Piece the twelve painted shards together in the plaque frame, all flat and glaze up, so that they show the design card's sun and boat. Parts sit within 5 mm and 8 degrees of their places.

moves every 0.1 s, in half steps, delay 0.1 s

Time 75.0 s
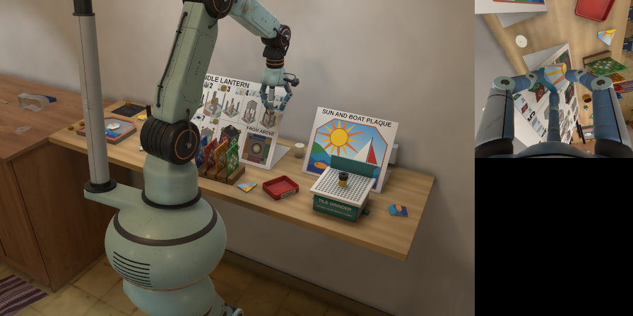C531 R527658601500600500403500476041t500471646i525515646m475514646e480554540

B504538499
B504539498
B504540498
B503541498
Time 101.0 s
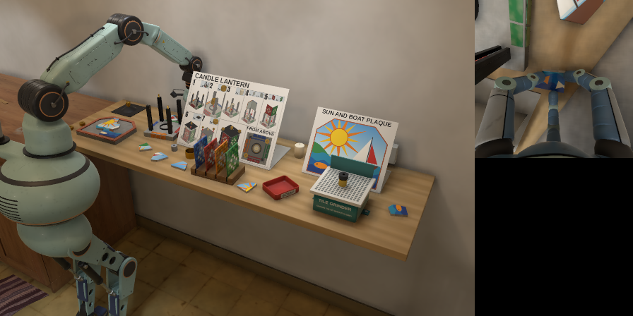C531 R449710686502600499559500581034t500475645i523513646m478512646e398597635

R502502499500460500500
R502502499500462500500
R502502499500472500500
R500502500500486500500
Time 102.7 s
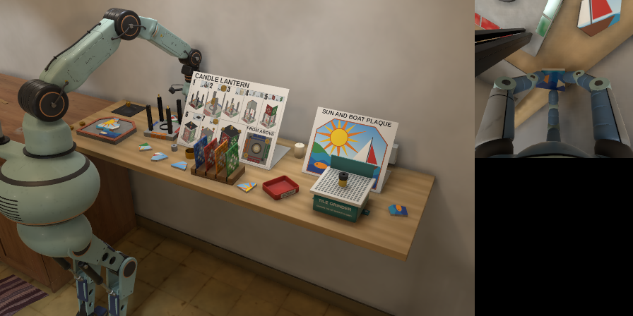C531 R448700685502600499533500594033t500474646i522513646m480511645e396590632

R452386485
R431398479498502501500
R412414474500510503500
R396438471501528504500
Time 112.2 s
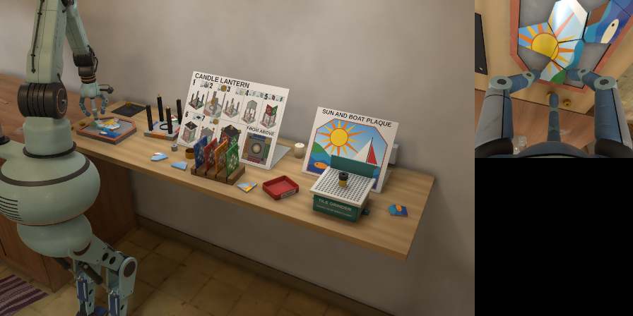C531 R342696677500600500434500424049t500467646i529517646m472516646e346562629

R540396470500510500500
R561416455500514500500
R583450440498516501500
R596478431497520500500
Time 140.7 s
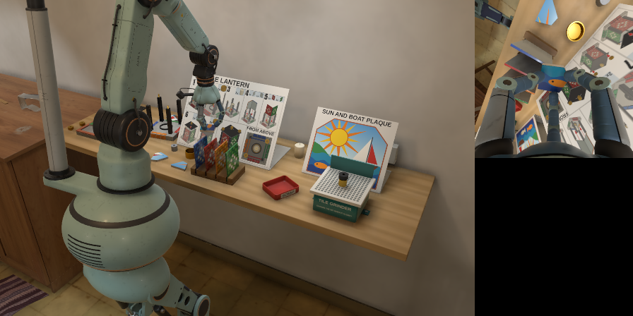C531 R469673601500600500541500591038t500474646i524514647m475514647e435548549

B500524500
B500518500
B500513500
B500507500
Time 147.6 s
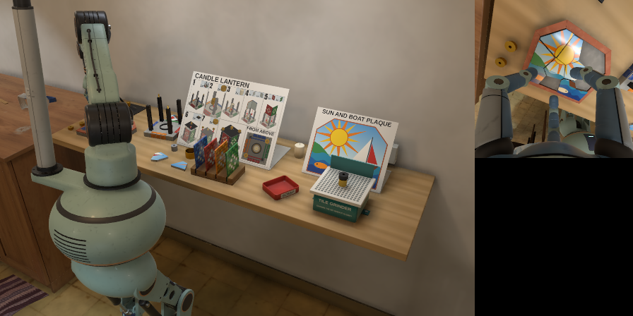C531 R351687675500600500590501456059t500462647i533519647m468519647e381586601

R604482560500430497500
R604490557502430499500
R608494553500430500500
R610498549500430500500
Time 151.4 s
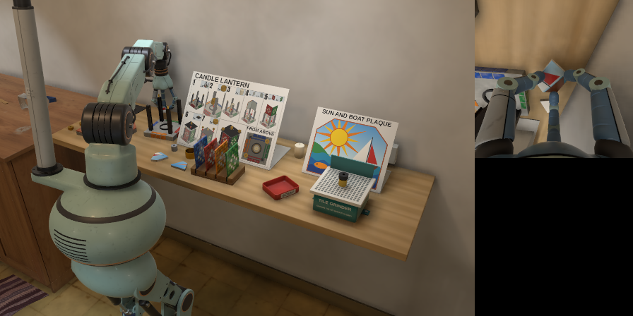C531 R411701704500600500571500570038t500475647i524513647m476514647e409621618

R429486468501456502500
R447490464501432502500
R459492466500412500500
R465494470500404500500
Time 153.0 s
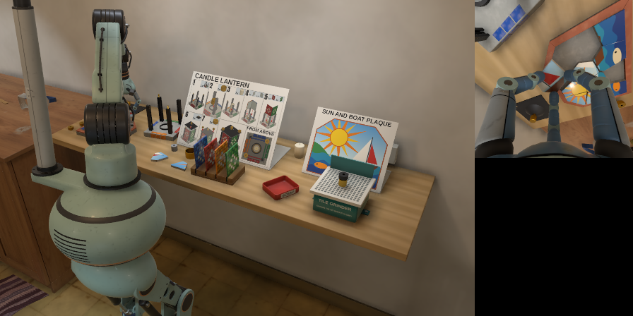C531 R376695676500600501402500483038t500475647i524513647m476514647e394585604

R490498456500400500500
R490500454500400500500
R490504454499408498500
R490516454499424498500
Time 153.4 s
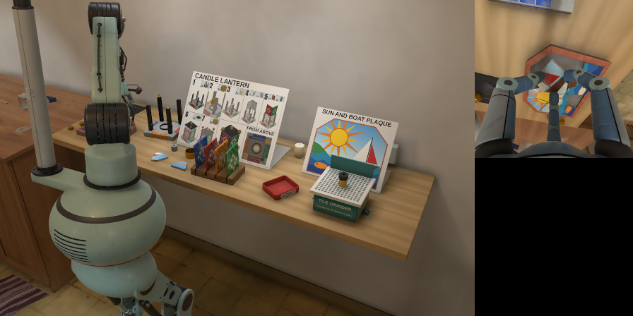C531 R374695667500600500439500421038t500475647i524513647m476514647e393579599

R490528456500446500500
R494530474498472501500
R498528491
R502518499500498500500
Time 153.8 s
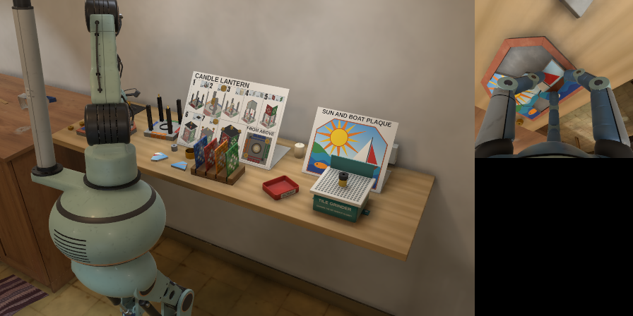C531 R372700658500600500477500403038t500475647i524513647m476514647e392577597

hold
hold
hold
hold
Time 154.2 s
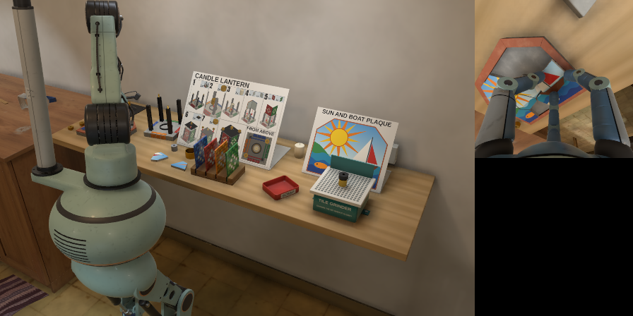C531 R372702658500600500478500402038t500475647i524513647m476514647e392578598

R500502500500504500500
hold
R500506500500502500500
R500508500
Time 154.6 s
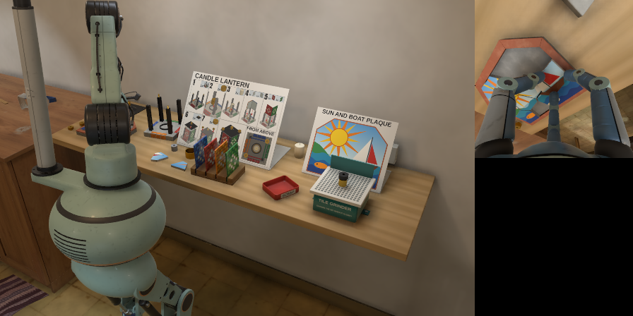C531 R372702658500600500476500403038t500475647i524513647m476514647e392578598

R498508501
R496504501
R496502501
R499504498
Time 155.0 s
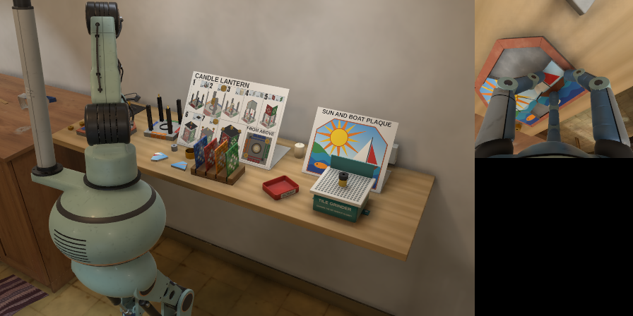C531 R371704658500600500476500403038t500475647i524513647m476514647e391579599

R500504497
R500504497
R500502497
hold
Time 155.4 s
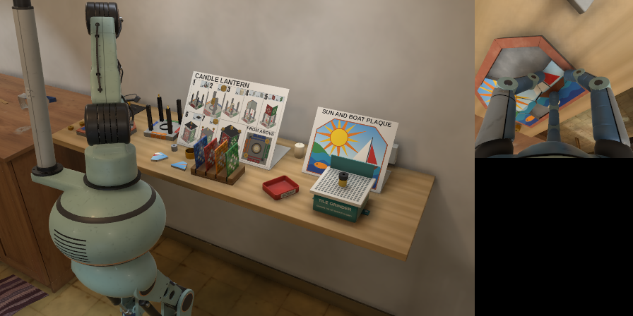C531 R371705658500600500476500403038t500475647i524513647m476514647e391580599

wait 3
Rt500507497i489495496m511494496
Rt500500499i496499498m503498498
R500498500t500492500i504504499m495503499
Rt500489500i507506500m493504500
Rt500490500i509506500m492505500
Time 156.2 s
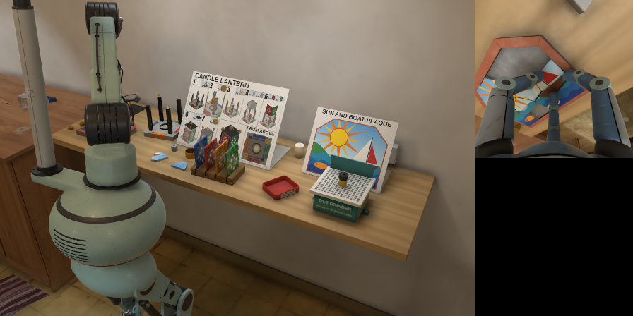C531 R371705658500600500476500403042t500471646i525514646m474515646e391579599

Rt500495500i505503500
Rm498501500
hold
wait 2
R500490497
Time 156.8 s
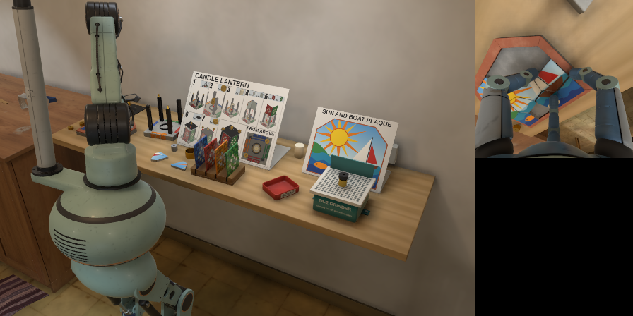C531 R371704658500600500476500403057t500463647i531518646m468518646e391579599

R504474492
R514464473500512500500
R528464446500532500500
R538472430500556500500
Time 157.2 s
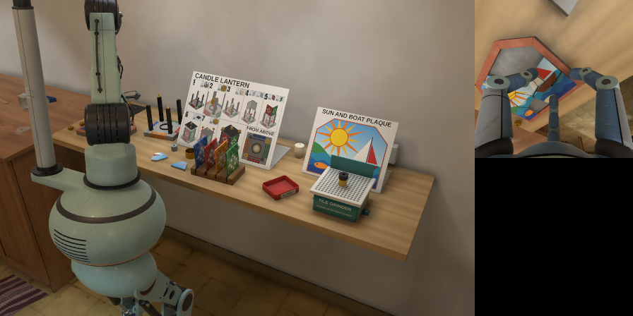C531 R373699653500600500469500405057t500463647i531518646m468518646e393575596

R541480427500578500500
R544490430498592501500
R545494432497596500500
R548496435497598500500
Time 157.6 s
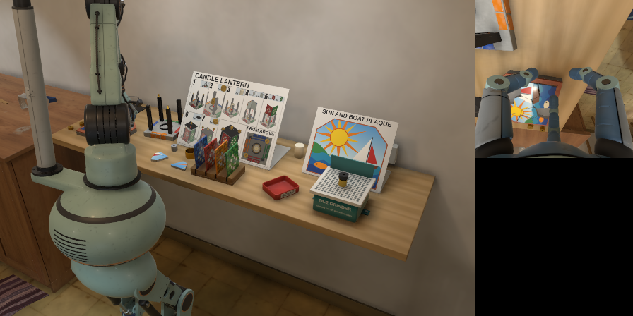C531 R382695638500600501421500439057t500463647i531518646m468518646e398564586

R552498437500598500500
R555500441500596500500
R562502446497596500500
R566506451497596500500
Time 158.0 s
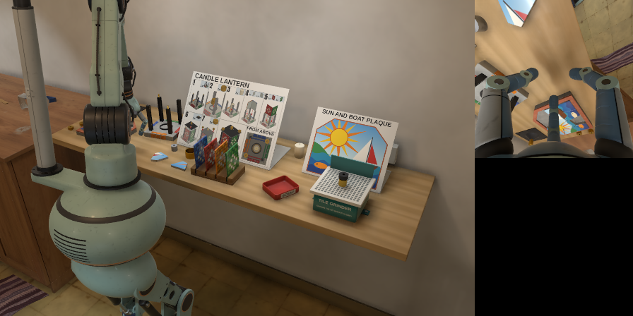C531 R394694624500600501400500508057t500463647i531518646m468518646e404558578

R567508458498596501500
R570512463500596500500
R571520467499594498500
R568530470499582498500
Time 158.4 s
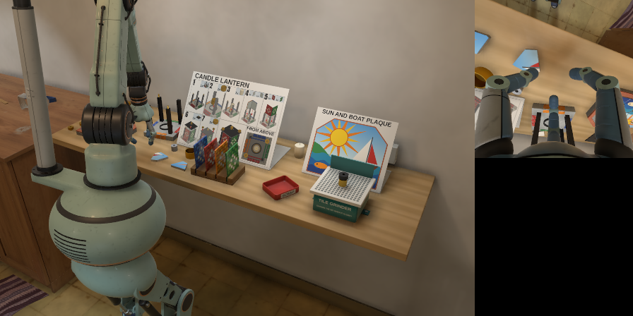C531 R409697615500600501431499572057t500463647i531518646m468518646e411556575

R559542477499558498500
R541544487500532500500
R522538492500514500500
R507524496
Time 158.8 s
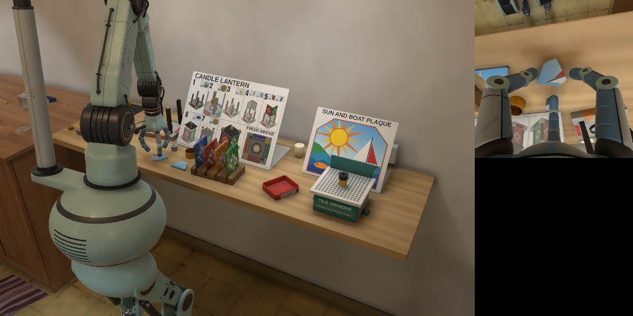C531 R420705610499600500463500593057t500463647i531518646m468518646e417560579

R502510499
hold
R500500500
hold
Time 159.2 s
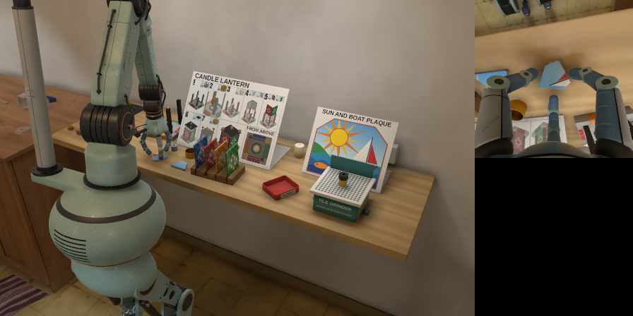C531 R420707610500600500463500593057t500463647i531518646m468518646e418562582

hold
R498506501t500506500i495497500m505497500
R498514501500498500500t500512500i490494500m510494500
Rt500512500i490494500m510494500
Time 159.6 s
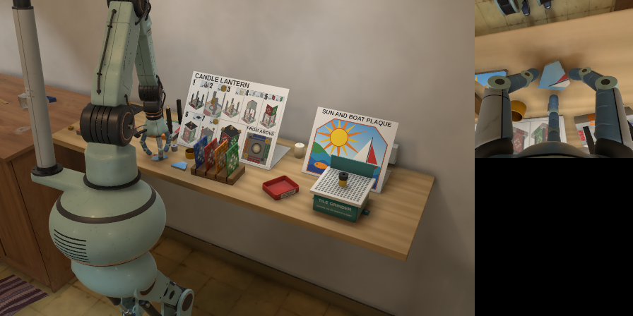C531 R420708610500600500463500593051t500467647i529517646m470517646e418562582

Rt500512500i490494500m510494500
R500500500t500501500i498499500m502499500
Rt500506498i493496498m507497498
R500502500t500508497i490494496m510494496
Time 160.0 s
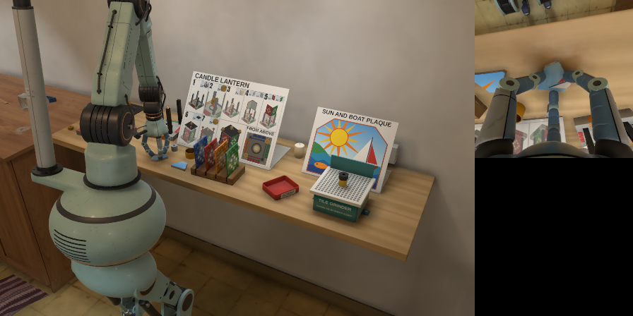C531 R420709610500600500463500593032t500477646i521512647m478512647e418563583

R500500500t500509497i489494496m512494496
R500498500i489494495m512494495
R498492501
R496476501
R487460500500498500500
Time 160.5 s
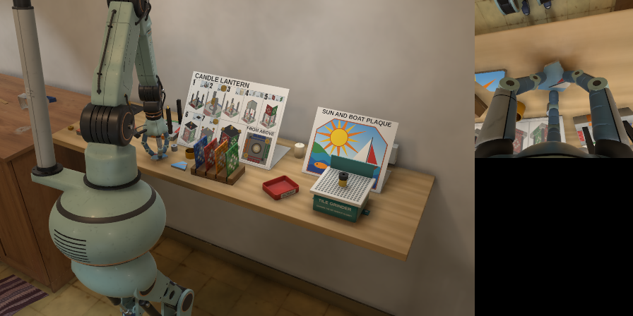C531 R420708610500600500463500593032t500478646i522512647m478512647e418562583

R463442502500488500500
R435436509500474500500
R410446520500456500500
R394462535500442500500
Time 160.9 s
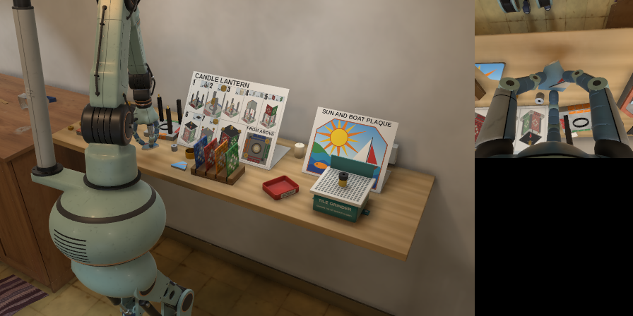C531 R410695612500600501450500587032t500478646i522512647m478512647e413555573

R394478556498434501500
R402490576498432501500
R418496596498434501500
R437502609500434500500
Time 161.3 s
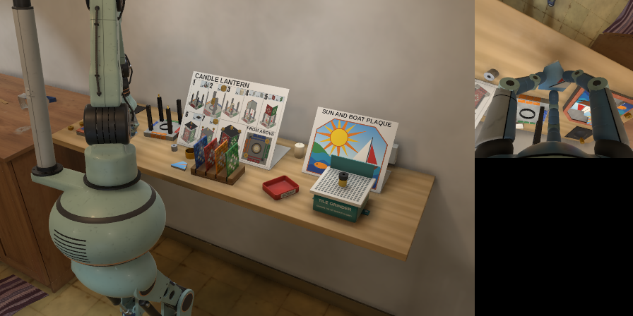C531 R388691625501600500415501553032t500478646i522512647m478512647e403556575

R454506618501434502500
R466510619501436502500
R474514620501440502500
R481520609501450502500
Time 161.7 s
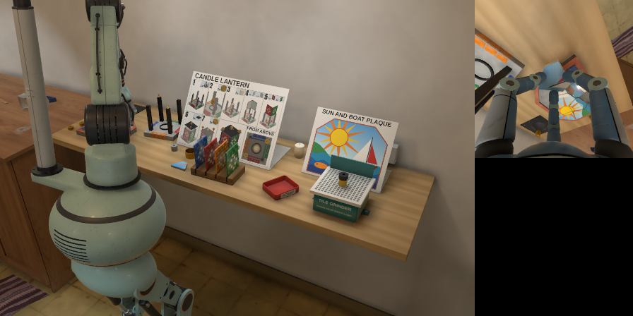C531 R379693651501600499400501507032t500478646i522512647m478512647e397567589

R485528592501464502500
R490532570503482500500
R496532542503494500500
R500530518
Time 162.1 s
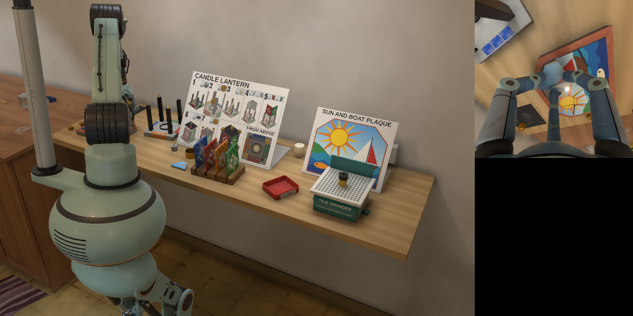C531 R376699669500600499401500485032t500478646i522512647m478512647e394581601

R501520504
hold
hold
hold
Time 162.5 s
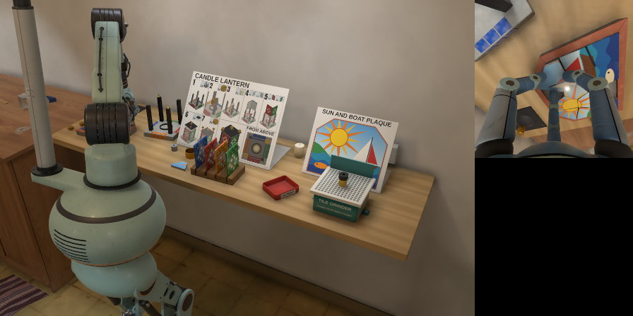C531 R376702670500600500401500485032t500478646i522512647m478512647e394585603

hold
R501500502500502500500
R503502503500504500500
R503508503
R501510502
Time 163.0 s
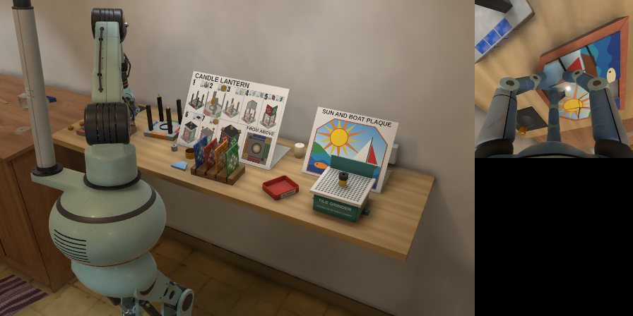C531 R377702670500600500401500487032t500478646i522512647m478512647e394585604

R497508500
R496504498
R497502497
R499504498
